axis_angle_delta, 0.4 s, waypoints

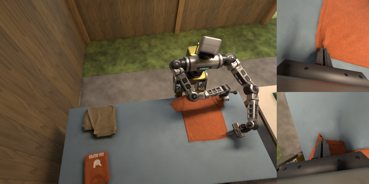R 244 238 21, 0 28 -96, 100 0 0, 4. L 568 166 18, 1 -56 -83, -100 0 -1, 3. Base. Camera 923 -531 1426, -52 -2 -85, 8 99 -6

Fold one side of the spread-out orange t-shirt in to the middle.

right position: -0.1 -1.0 4.0; rotation: 1.00 0.01 0.00 6.4; gripper: 0.5
left position: 0.0 -0.4 1.2; rotation: 0.98 -0.21 0.00 7.6; gripper: 0.0
base: 0.1 0.0 0.0
